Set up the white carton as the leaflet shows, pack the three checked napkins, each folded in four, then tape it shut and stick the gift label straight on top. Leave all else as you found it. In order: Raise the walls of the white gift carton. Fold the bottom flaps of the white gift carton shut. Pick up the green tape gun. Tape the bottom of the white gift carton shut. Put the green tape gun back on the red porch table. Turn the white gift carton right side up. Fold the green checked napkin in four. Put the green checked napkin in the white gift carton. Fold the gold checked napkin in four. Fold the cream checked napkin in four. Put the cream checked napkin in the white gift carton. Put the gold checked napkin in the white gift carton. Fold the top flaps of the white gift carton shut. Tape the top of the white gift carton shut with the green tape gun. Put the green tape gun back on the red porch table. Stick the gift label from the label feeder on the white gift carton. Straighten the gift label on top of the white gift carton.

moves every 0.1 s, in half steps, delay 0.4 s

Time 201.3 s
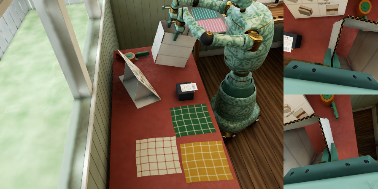C544 R530760714469595498491499600003e589735768 L536760666469595498491500600003e584723604

R493518496501496482500 L500518500502496484500
R493518496501496482500 L499518498502496484500
R495518496501498482500 L498518499502496484500
R497512497501498488500 L500514500503498488500
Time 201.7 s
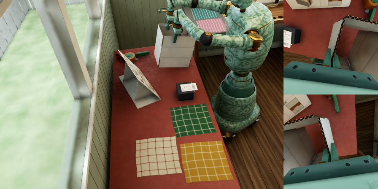C544 R528765714483599499488499599003e586735762 L536765666483599499488499599003e584725607

hold
R502498499
R502498499498500499500
L502498501
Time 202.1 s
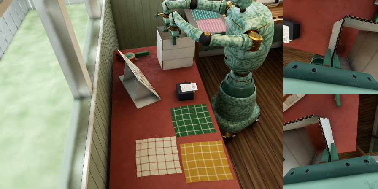C544 R527770713497600500485499599003e584734755 L536769666497600500485500599003e583727611

hold
hold
hold
hold
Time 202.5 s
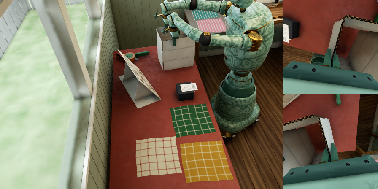C544 R526770713499600501485499599003e583734754 L536770666499600500485499599003e583728611

R502498499
hold
R499498498 L510498503
R490498497 L526498505
R485496496 L535498508
R481498493 L537498508
R482498491 L538498511
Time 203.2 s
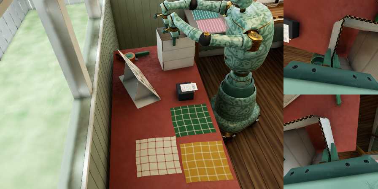C544 R526770713499600501485499599003e583734754 L536770665499600500485499599003e583728611

R484498489 L537498515
R485498487 L533498516
R485498487 L533498516
R487498486 L531498515
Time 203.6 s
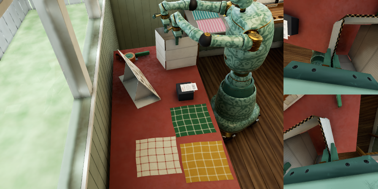C544 R523770712499600500484500599003e582734750 L542770667498600501485499599003e583727608

R489498487 L529500516e497502510
R493498490 L523500515
R495498496
hold
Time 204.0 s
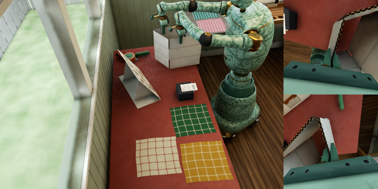C544 R519770709499600499484500599003e581733744 L549770671498600501484498599003e584726606

L504498499
hold
hold
hold
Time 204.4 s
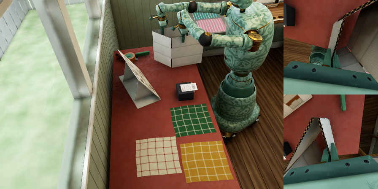C544 R517770706499600499484501599003e580733739 L553770674498600502484498599003e584726607

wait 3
R504498514504500499500 L493500490496502499500
R510498524506502500500 L481500480494502498500
R514500525 L475502476
R514502523 L475504478
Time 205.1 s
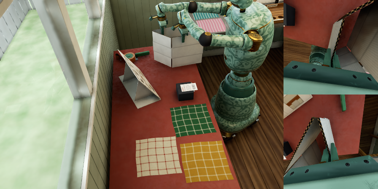C544 R517770706499600499484501599003e580733739 L554770674498600502484498599003e584726607

R515504521504500501500 L473504478
R517504519 L471504479
R518502518 L468504482
R518502516 L465506484
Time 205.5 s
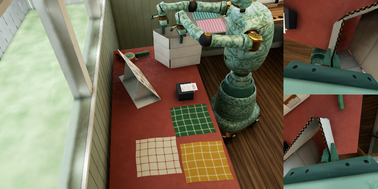C544 R519770709499600500485500599003e580733743 L549770670499600501485499599003e584726607

R521504512 L463506483
R520504510 L466504486
R512500508 L479502492
hold
